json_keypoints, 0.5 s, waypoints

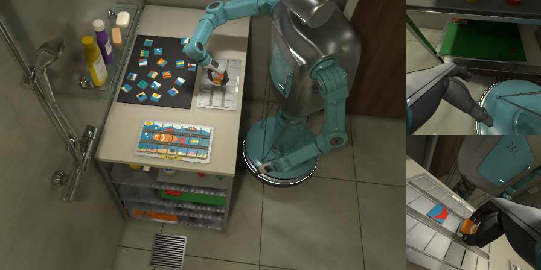R 395 -130 858, 0 0 -100, -85 52 0, 36, tips 16 21 124, 21 72 125, 4 72 125. L 213 190 472, -42 -51 -75, -87 -3 50, 96, tips 15 12 123, 21 -106 124, 4 -106 125. Base. Camera 816 984 2219, -16 -52 -84, -95 30 0
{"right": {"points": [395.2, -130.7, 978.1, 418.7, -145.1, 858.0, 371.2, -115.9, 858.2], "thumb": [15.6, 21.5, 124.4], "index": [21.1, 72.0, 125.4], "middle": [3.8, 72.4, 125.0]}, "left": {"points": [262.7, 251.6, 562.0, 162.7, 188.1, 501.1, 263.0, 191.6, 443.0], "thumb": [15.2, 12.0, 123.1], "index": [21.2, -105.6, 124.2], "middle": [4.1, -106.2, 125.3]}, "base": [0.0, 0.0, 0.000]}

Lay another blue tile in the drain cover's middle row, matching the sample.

{"right": {"points": [389.2, -119.0, 962.7, 407.3, -127.5, 842.6, 370.5, -110.2, 842.7], "thumb": [16.9, 30.7, 122.0], "index": [20.8, 66.2, 124.4], "middle": [3.9, 69.0, 124.9]}, "left": {"points": [262.6, 251.6, 562.0, 162.6, 188.0, 501.1, 263.0, 191.6, 443.0]}, "base": [-0.1, 0.0, 0.000]}
